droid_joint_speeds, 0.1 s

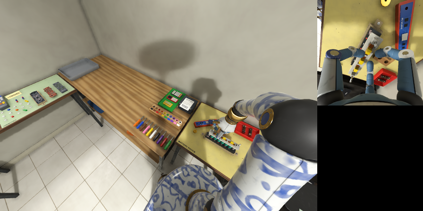R joints -25 22 -18 116 10 43 1, 457 66 884, 1 0 -100, 100 0 1, 26, tips 0 -22 133, 18 10 133, -18 10 133. Torso joints 486. Base. Camera 1 196 1505, 51 38 -77, 59 -81 0

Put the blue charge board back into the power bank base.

[0.03, 0.18, 0.20, -0.54, -0.07, 0.34, -0.46, 0.78, 0.000, 0.000, 0.000, 0.000, 0.000, 0.000, 0.000, 0.000, 0.000, -0.001, 0.000, 0.000, 0.00]
